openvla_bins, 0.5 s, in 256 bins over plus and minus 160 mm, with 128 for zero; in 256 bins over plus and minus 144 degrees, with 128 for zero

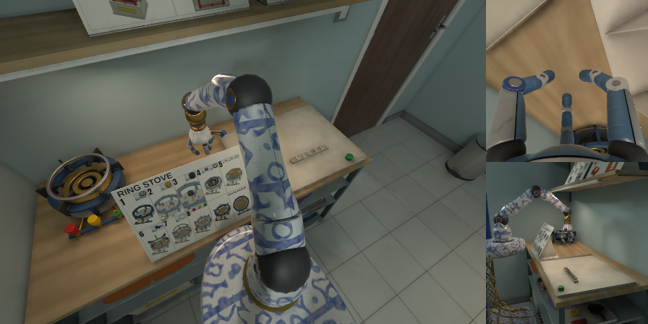R -164 -41 889, 1 62 78, -54 66 -52, 45, tips 0 -30 146, 26 15 146, -26 15 147. Base. Camera 1601, 0 -61 -79

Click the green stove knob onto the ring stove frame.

128 128 128 128 128 128 81 128 128 128 128 128 128 128 128 128 128 45 128
